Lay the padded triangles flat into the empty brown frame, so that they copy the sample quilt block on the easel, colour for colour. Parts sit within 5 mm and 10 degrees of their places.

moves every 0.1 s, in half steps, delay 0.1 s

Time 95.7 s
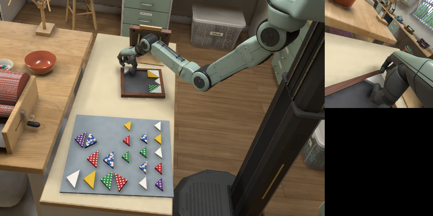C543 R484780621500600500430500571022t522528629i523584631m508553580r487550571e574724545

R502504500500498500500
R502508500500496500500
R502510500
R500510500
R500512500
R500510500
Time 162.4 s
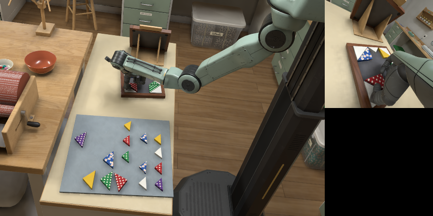C543 R495784591500600500570500571022t522528629i522584630m508553582r487550572e556718533

hold
R500498498
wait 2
R500500500
Rt500501500i500498500
Ri500499500
R500500500t500499500i500501500
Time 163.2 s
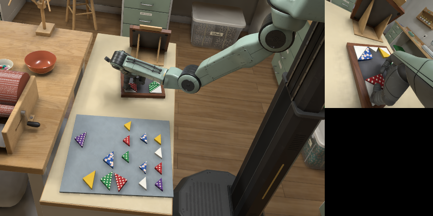C543 R495784590500600500570500571022t522528629i522584631m508553582r487550572e556718533

hold
Rt500498500i500502500
Rt500496500i500504500m500500504r500499503
Rt500497500m500500506r500499505
Rm500500506r500499505
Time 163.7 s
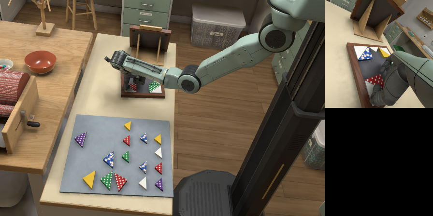C543 R495784590500600500570500571027t522524629i522588631m508552584r487549574e556718533

Rr500500504
Rm500500502
hold
Rr500500501
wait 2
R500496500
R500490498500498500500
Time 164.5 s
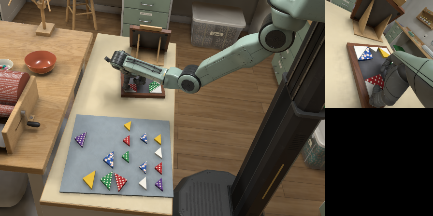C543 R495784590500600500570500571028t522523629i522589631m508552589r487548580e556718533

R503478492500492500500
R506472481500482500500
R512474466500468500500
R517478454500458500500
R520486445500450500500
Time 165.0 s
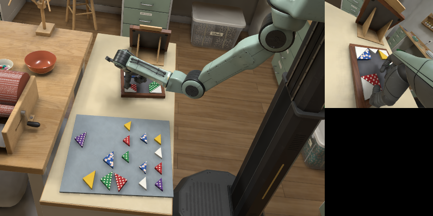C543 R497778585500600500556500583028t522523629i522589631m508552589r487548580e566726526

R521494439500442500500
R522500433500436500500
R524502427500432500500
R524502425500428500500
R525502425500428500500
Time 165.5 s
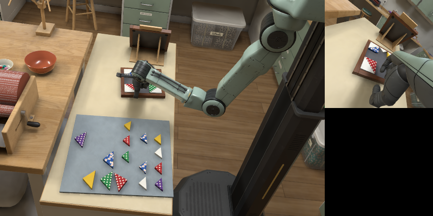C543 R503776567500600500500500600028t522523629i522589631m508552589r487548580e591738514

R525502425498428500500
R525502425498428500500
R524500427498430500500
R524500427498430500500
R524502425498428500500
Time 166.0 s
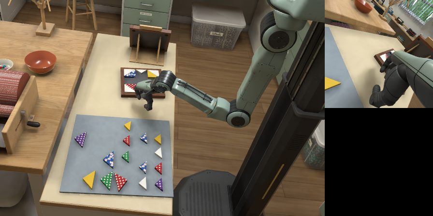C543 R509776546500600501437500577028t522523629i522589631m508552589r487548580e615741509

R525502425498428500500
R526502427498430502500
R524502425498430500500
R524502425496428500500
R524500425496428500500
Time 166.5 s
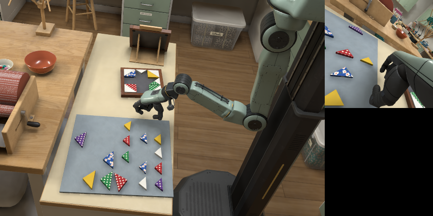C543 R516776526500600502402500520028t522523629i522589631m508552589r487548580e629740506

R524500427498430500500
R524500427498428500500
R524504427496428498500
R524506425496428498500
R524508427498430498500
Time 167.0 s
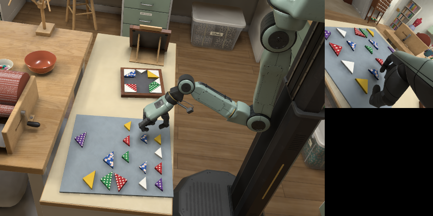C543 R523776505499600501412500453028t522523629i522589631m508552589r487548580e629740506

R522516431498436498500
R517522442496446498500
R512524460496462498500
R507522477498478498500
R503514490498490498500
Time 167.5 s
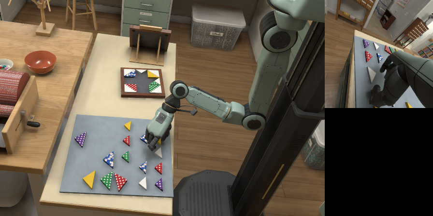C543 R528781490499600501444500417028t522523629i522589631m508552589r487548580e625740508

R502506498
hold
hold
R496512496
R495522493
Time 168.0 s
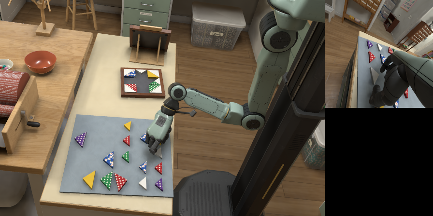C543 R528783489500600500446500416028t522523629i522589631m508552589r487548580e624740508

R497522494
R500516498
R500508500
hold
hold
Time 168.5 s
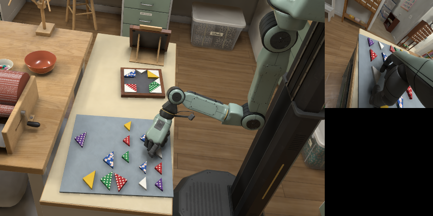C543 R528787488500600500446500416028t522523629i522589631m508552589r487548580e624740508

Rt500502500i500498500
Rt500505500i500495500
Rt500505500i500495500
Rt500504500i500495500
Rt500499500i500499500
Rt500501499i500497498m500500499r500500498
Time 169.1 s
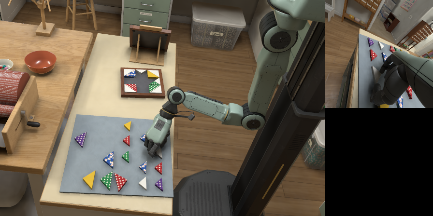C543 R528787488500600500446500416022t522527629i522584631m508552589r487548580e624740508

Rm500500496r500500496
Rt500503499i500497499
Rm500500496r500500496
Rm500500496r500500497
Rm500500496r500500497
